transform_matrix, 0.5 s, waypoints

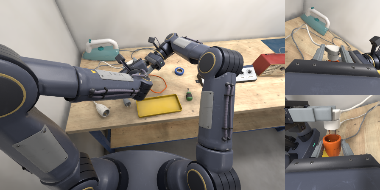R 503 16 162, -53 72 -45, 84 39 -37, 49. L 509 63 227, 91 22 -35, 36 -85 39, 46. Camera 46 0 629, 58 1 -82, 1 -100 0
right matrix: 0.094 0.844 -0.528 0.503 0.576 0.387 0.720 0.016 0.812 -0.371 -0.450 0.162; gripper: 0.049
left matrix: 0.208 0.360 0.910 0.509 0.485 -0.845 0.224 0.063 0.849 0.395 -0.350 0.227; gripper: 0.046

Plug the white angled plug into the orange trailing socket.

right matrix: 0.100 0.844 -0.527 0.503 0.575 0.383 0.723 0.017 0.812 -0.375 -0.447 0.162; gripper: 0.039
left matrix: 0.202 0.358 0.912 0.507 0.488 -0.844 0.224 0.062 0.849 0.400 -0.345 0.227; gripper: 0.036
